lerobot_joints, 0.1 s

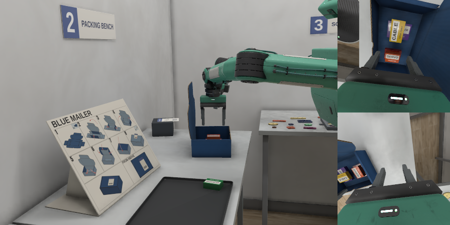R joints 87 64 -81 115 83 -91 65, 554 -332 152, 18 -1 -98, -24 -97 -3, 50. L joints 99 4 -101 81 -80 81 -19, 582 -93 118, 1 0 -100, 100 -8 1, 78. Torso joints 514. Base. Camera 641 1388 449, 9 -98 -19, -100 -8 -4
{"right_j1.pos": 86.9, "right_j2.pos": 63.7, "right_j3.pos": -80.5, "right_j4.pos": 114.8, "right_j5.pos": 82.5, "right_j6.pos": -90.5, "right_j7.pos": 64.9, "right_grip.pos": 45, "left_j1.pos": 98.8, "left_j2.pos": 4.3, "left_j3.pos": -100.9, "left_j4.pos": 81.5, "left_j5.pos": -80.2, "left_j6.pos": 80.7, "left_j7.pos": -19.1, "left_grip.pos": 71, "t1.pos": 513.9, "forward.pos": 0.0, "left.pos": 0.0, "turn_left.pos": 0.0}

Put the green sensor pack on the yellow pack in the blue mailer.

{"right_j1.pos": 87.0, "right_j2.pos": 63.7, "right_j3.pos": -80.5, "right_j4.pos": 114.8, "right_j5.pos": 82.6, "right_j6.pos": -90.6, "right_j7.pos": 64.8, "right_grip.pos": 45, "left_j1.pos": 99.7, "left_j2.pos": 13.2, "left_j3.pos": -101.9, "left_j4.pos": 88.9, "left_j5.pos": -80.8, "left_j6.pos": 80.2, "left_j7.pos": -22.7, "left_grip.pos": 71, "t1.pos": 512.9, "forward.pos": 0.0, "left.pos": -0.1, "turn_left.pos": 0.0}
